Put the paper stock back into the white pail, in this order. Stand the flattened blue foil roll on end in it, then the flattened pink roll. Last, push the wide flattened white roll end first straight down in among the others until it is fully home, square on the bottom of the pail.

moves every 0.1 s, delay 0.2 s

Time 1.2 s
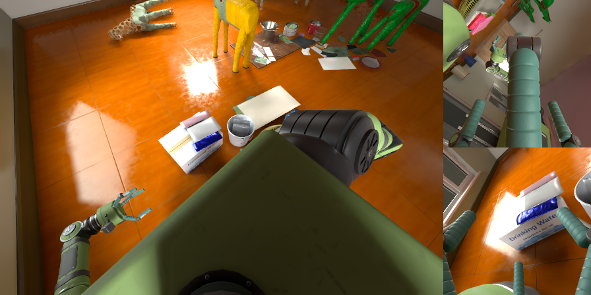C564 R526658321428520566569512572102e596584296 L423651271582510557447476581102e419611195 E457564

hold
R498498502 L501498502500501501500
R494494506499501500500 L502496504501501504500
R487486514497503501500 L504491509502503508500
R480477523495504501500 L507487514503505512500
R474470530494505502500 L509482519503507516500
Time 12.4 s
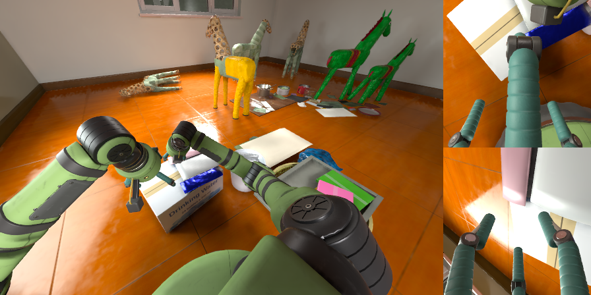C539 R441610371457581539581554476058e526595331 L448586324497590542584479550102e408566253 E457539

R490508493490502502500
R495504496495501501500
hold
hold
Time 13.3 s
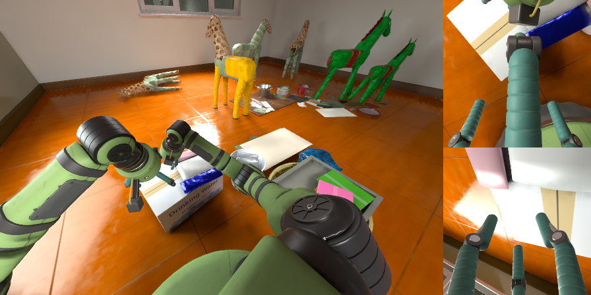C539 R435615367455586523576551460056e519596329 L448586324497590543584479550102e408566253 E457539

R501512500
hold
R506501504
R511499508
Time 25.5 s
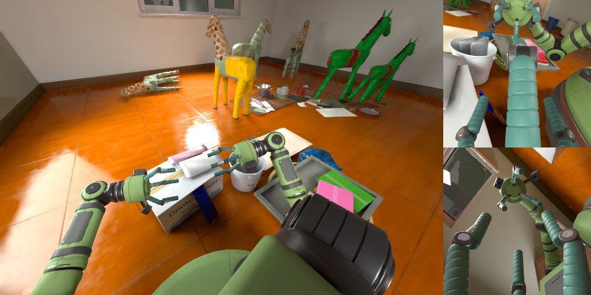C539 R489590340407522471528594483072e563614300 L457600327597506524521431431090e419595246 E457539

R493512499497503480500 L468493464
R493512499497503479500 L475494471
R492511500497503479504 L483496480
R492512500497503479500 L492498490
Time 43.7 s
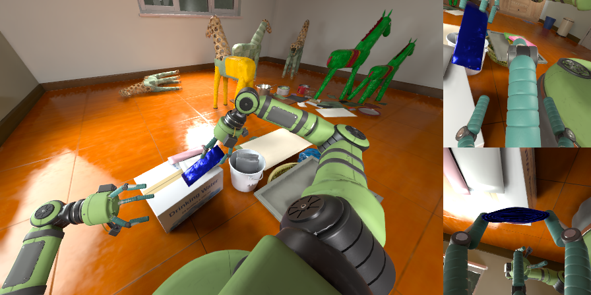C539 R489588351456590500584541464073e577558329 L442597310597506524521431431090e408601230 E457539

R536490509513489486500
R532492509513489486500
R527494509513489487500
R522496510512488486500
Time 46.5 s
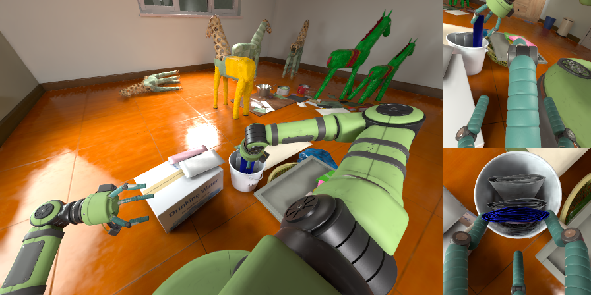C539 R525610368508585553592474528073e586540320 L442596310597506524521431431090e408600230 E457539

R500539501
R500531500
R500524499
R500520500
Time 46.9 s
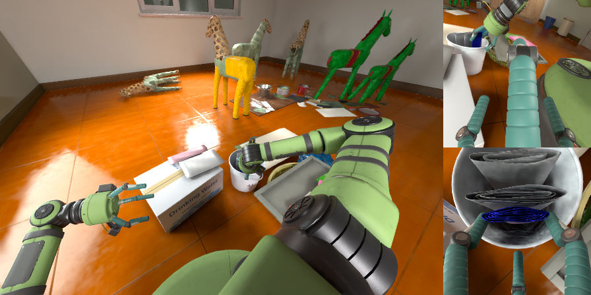C539 R525627368508585553592474528073e584549324 L442596310597506524521431431090e408600230 E457539

R500515500
R500510500
R500506499
R500506499499500501510
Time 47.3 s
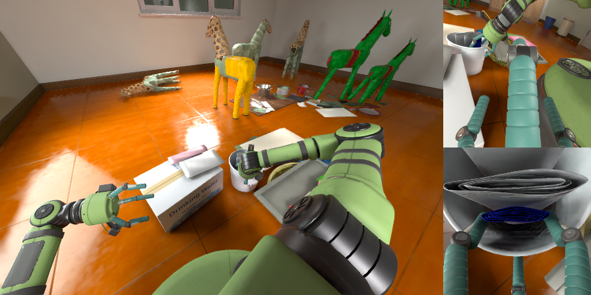C539 R525633369508584553592474528073e583555325 L442596310597506524521431431090e408600230 E457539

R500506498499500501506
hold
R500499500
hold
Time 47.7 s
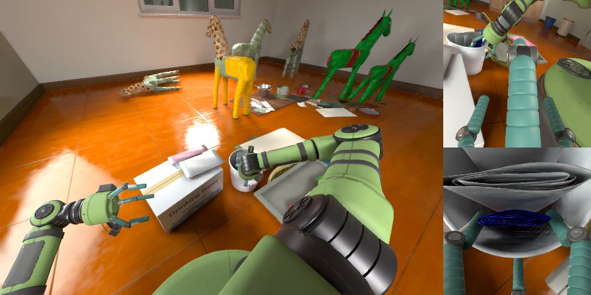C539 R525635368507584553592474528079e582556325 L442597310597506524521431431090e408600230 E457539

hold
hold
R500496499
R500490497
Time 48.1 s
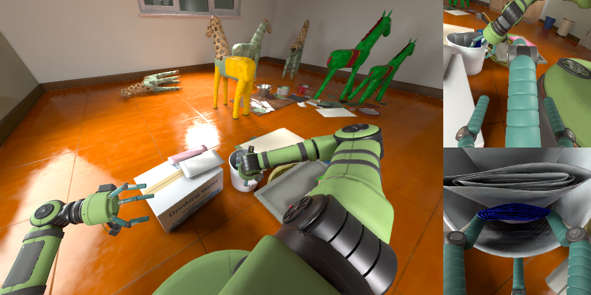C539 R525635368507584553592474528080e582555325 L442596310597506524521431431090e408600230 E457539

R499481495
R499473494
R499465494
R500461494
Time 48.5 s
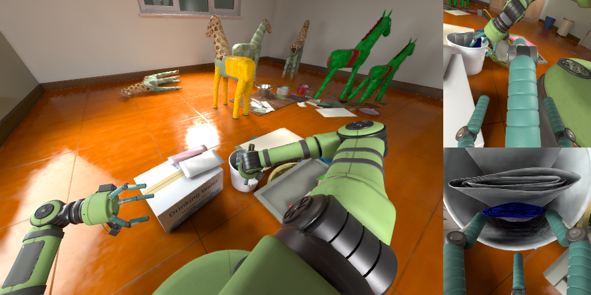C539 R525630367507584553592475528080e583553325 L442596310597506524521431431090e408601230 E457539

R500466495
R500476497500502501500
R500488499501512508500
R499495500502525516500
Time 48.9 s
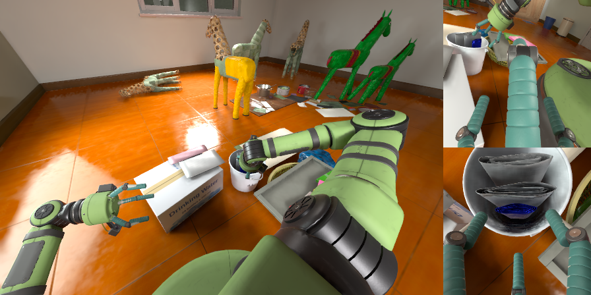C539 R525617365507584553593474528080e585544322 L442596310597506524521431431090e408601230 E457539

R500500500503537523500
R500501500503545527500
R500500500504548530500
R500500500504549531500
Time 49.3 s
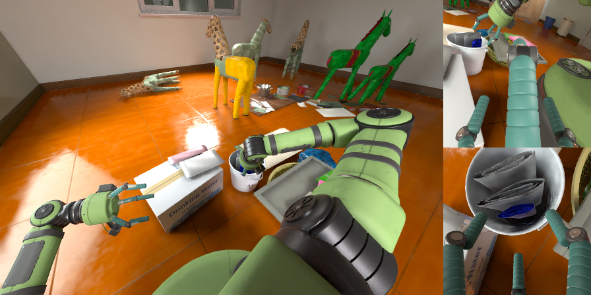C539 R525615365507584553600495495080e585543322 L442596310597506524521431431090e408601230 E457539

R500500500504549531500
R500500500504549531500
R500500500504550531500
R500500500504550531500
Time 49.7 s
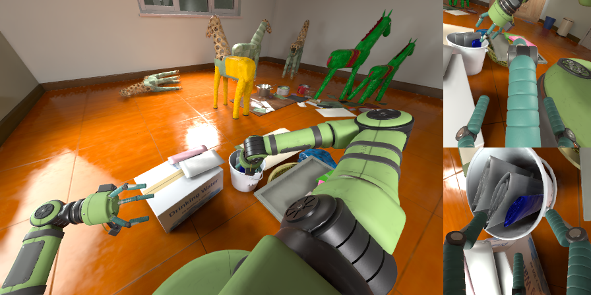C539 R525615365507585553572532439080e586544321 L442596310597506524521431431090e408601230 E457539

R500500500504550531500
R500500500504549530500
R500500500504549530500
R500500500505549531500
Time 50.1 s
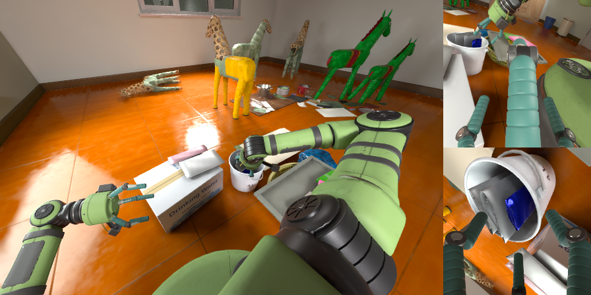C539 R525615365507585553506552415080e586544321 L442596310597506524521431431090e408601230 E457539

R500500500505550531500
R500500500504549530500
R500500500504544528500
R500500500503537523500
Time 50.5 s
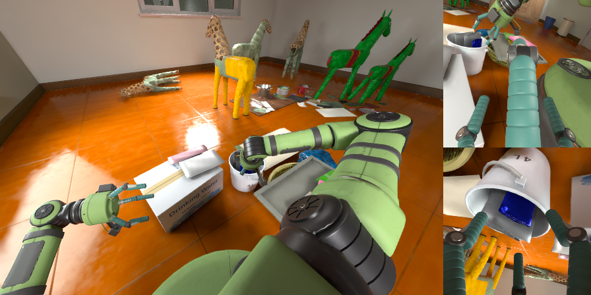C539 R525615365507584553437545437080e586545321 L442596310597506524521431431090e408601230 E457539

R499500501501524516500
R497499503498513509500
R498499503498505504500
hold
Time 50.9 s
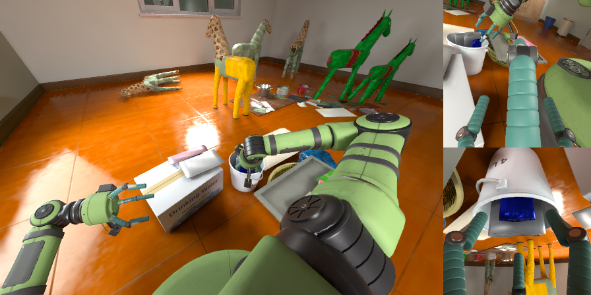C539 R525615365507585552407525472080e586546321 L442596310597506524521431431090e408601230 E457539

R500500500
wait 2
R497499503496503504497
R493498507493507508500
R489496511490510512497
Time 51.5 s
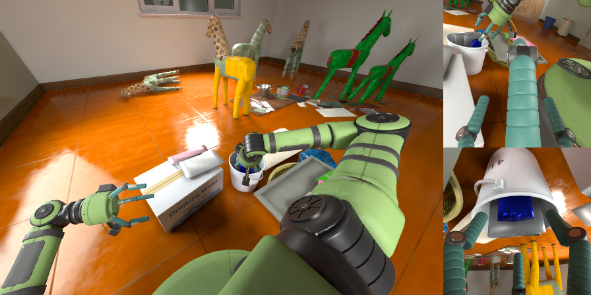C539 R524615366506586551406522474080e586546321 L442596310597506524521431431090e408601230 E457539

R488495512489511513496
R488495512488512514500
R488495512488512514500
R488495511489512513500
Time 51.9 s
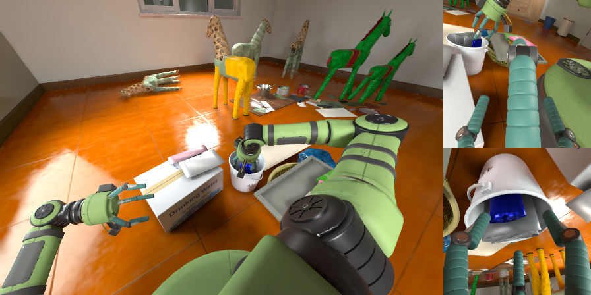C539 R521614369500591541402508483073e585547322 L442596310597506524521431431090e408601230 E457539

R488494512489511513496
R487494512489511513500
R487495512489511514500
R488495512489512513500
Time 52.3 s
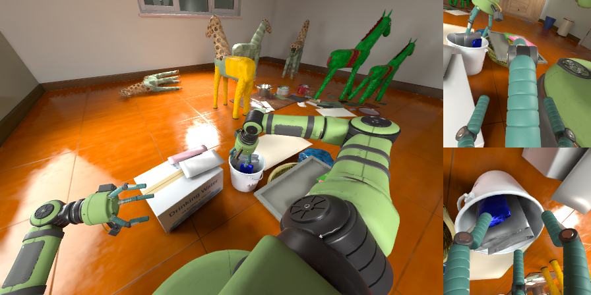C539 R517612373490596527401490498068e584550324 L442596310597506524521431431090e408601230 E457539

R488494512489512513496
R488495512488512513500
R488497512488512514500
R488499512489512514500
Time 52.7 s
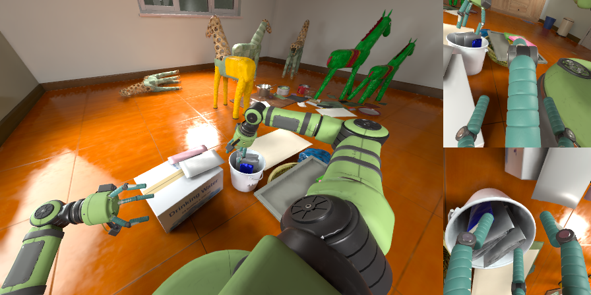C539 R512610378476596516405474516064e581553326 L442596310597506524521431431090e408601230 E457539

R488500512489512513497
R488502512489511513500
R487503513489511513500
R487503513489512513500
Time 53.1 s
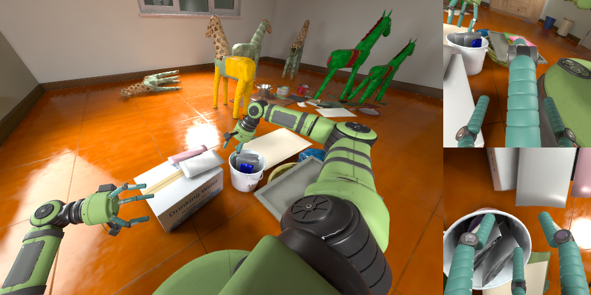C539 R507609382461592506414462535062e578556328 L442596310597506524521431431090e408601230 E457539

R488503513488512513500e491509505
R488503513488512513500e491506505
R488503513489512513497e490508506
R488503513489512513500
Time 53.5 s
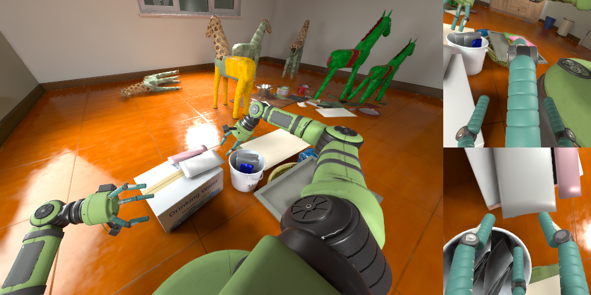C539 R503610387447585499428455553062e575561331 L442596310597506524521431431090e408601230 E457539

R488504513489512513500
R488503513489512514500
R488503513489512514500
R489502512489511513500
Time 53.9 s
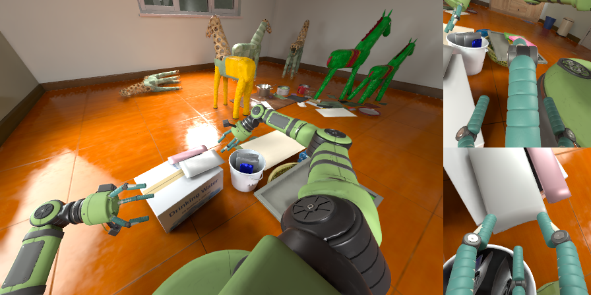C539 R498612391433574497445454570059e571564333 L442596310597506524521431431090e408600230 E457539

R490502512490510511497
R492502509493508508500
R494502506495506506500
R497501503
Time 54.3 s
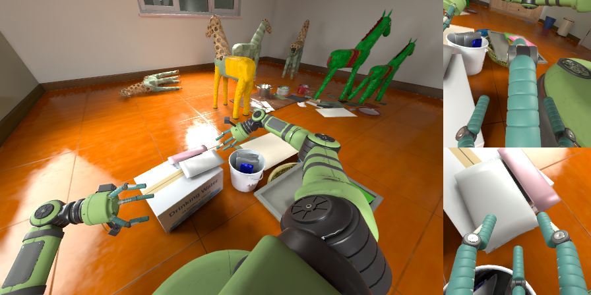C539 R494612396421561497464457583056e567569334 L442596310597506524521431431090e408600230 E457539

hold
hold
hold
R500511499
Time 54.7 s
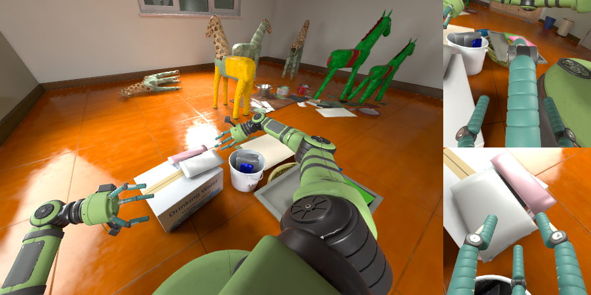C539 R493613398418557499471459586056e565571334 L442596310597506524521431431090e408600230 E457539

R500521499
R500526499
R501520500
R500511500
hold
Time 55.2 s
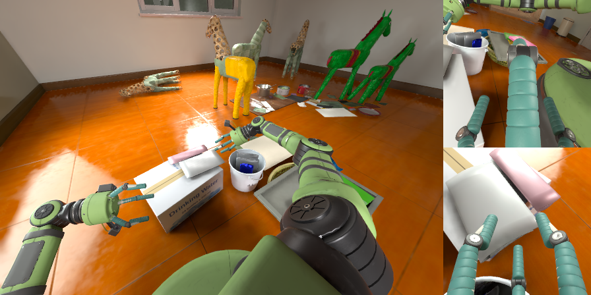C539 R492619397418557499470459586056e564573334 L442596310597506524521431431090e408601230 E457539

R495500497
R489500494
R482500490
R478500487
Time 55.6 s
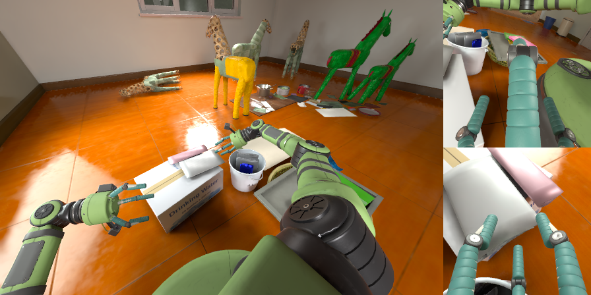C539 R492622397418557499470459586056e563575334 L442596310597506524521431431090e408600230 E457539

R477499487
R481499489
R488500494
R496498497
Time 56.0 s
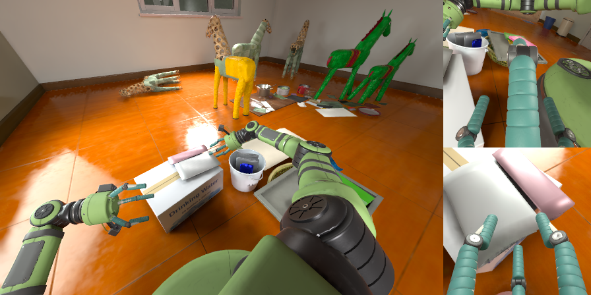C539 R485621393418557499470459586056e564575333 L442596310597506524521431431090e408600230 E457539

R503490501
R509478503
R517466504
R525459502
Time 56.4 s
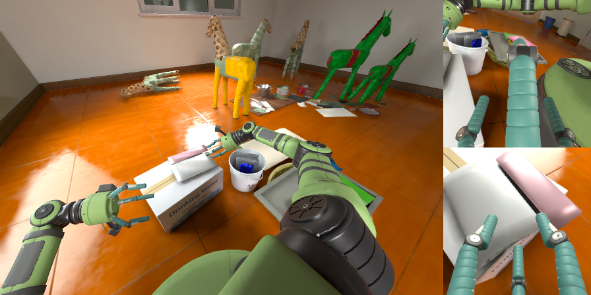C539 R482621391418557499470459586056e565574333 L442596310597506524521431431090e408600230 E457539

R527460501
R524467500
R515480500
hold
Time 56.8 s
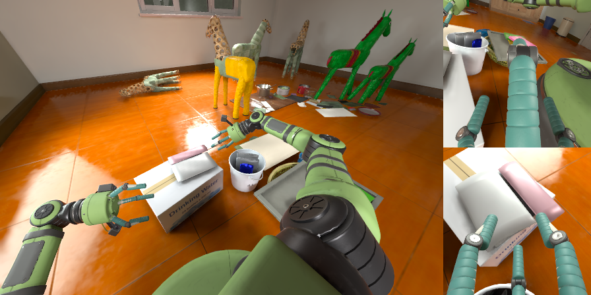C539 R490607392418557499471459586056e571567332 L442596310597506524521431431090e408600230 E457539

hold
hold
hold
R497505503500501501500
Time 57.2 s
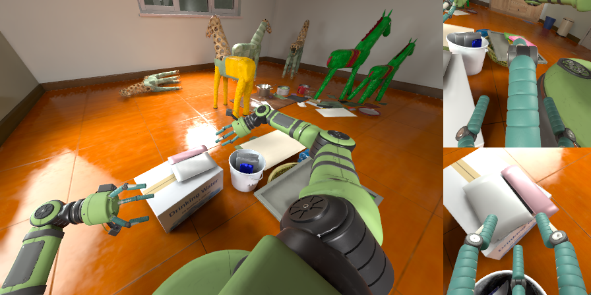C539 R494602392418557499470459586056e573564331 L442596310597506524521431431090e408601230 E457539

R494510506500502503504
R488519512500504505500
R482526517501507507507e484519506
R477533522501509509500e477527506
R475537524501510510510e472531505
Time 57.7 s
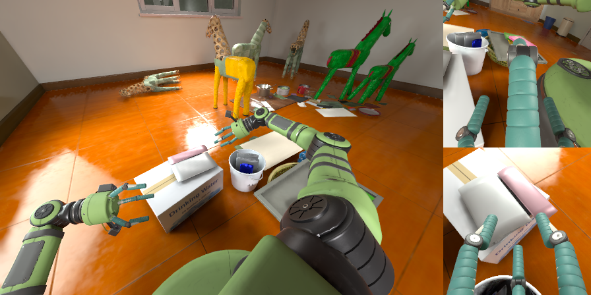C539 R492605395416554501474458587056e571567332 L442596310597506524521431431090e408600230 E457539

R476537524501509510500e467533504
R479533522501508509500
R484524517501507507500
R489516512501505505500
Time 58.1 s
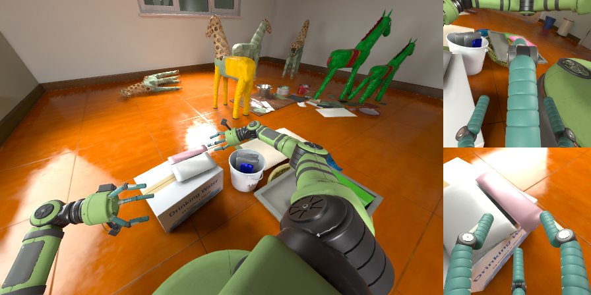C539 R483618403411544511489455589066e561578334 L442596310597506524521431431090e408601230 E457539

R494508506
hold
R500500501
hold
